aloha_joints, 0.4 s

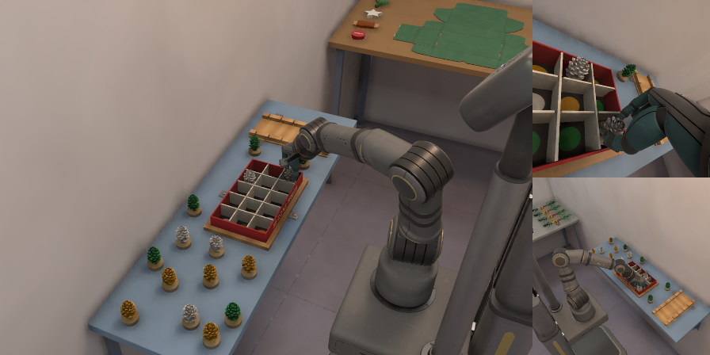R joints -100 23 -125 130 10 29 16, 401 -142 49, -1 0 -100, 71 -70 0, 16, tips 13 20 105, 13 59 105, 6 38 53. Torso joints 420. Base. Camera 13 876 966, 31 -69 -65, -91 -41 0
[-1.751, 0.398, -2.185, 2.271, 0.173, 0.506, 0.277, 0.19, 0.013, 0.020, 0.105, 0.013, 0.059, 0.105, 0.006, 0.038, 0.053, 0.420, 0.000, 0.000, 0.000]

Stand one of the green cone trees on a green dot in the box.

[-1.761, 0.406, -2.197, 2.261, 0.178, 0.524, 0.272, 0.22, 0.013, 0.019, 0.104, 0.013, 0.060, 0.105, 0.006, 0.037, 0.058, 0.420, 0.000, 0.000, 0.000]
